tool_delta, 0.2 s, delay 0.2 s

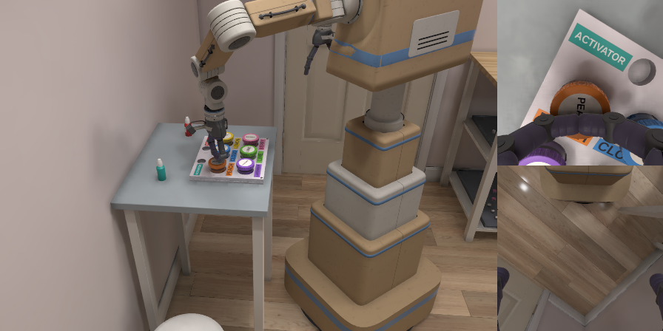R 269 621 1646, 1 100 -2, -84 0 -54, 126, tips 0 -74 146, 0 74 147. L -109 728 1154, 0 100 -1, -43 1 90, 0, tips 0 5 129, 0 -6 129. Base. Camera 1559, -1 54 84, 100 2 0

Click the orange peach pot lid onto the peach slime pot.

R500500500i500500500 L500500504500500500500t500501500i500500499 B500500500
